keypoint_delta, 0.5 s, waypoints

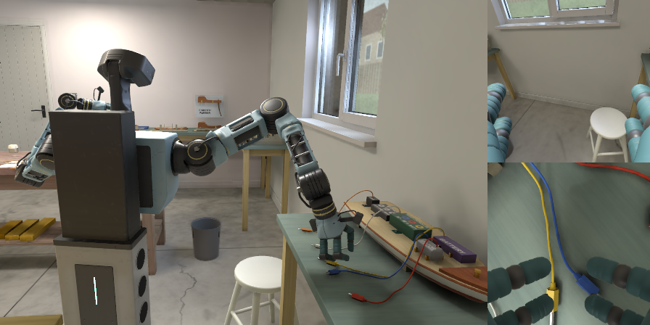R 274 431 781, 41 91 -5, -52 19 -83, 26, tips 19 -21 109, 19 21 109, -19 21 109, -19 -21 109. L -507 106 1398, 88 23 42, 41 10 -91, 112, tips 19 66 131, 19 -66 131, -19 -66 131, -19 66 131. Camera 476, 0 22 98, 100 -2 0

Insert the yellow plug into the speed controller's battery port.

R509504507482506514485506523t500500501i500500500m500500500r500500500 L500500500
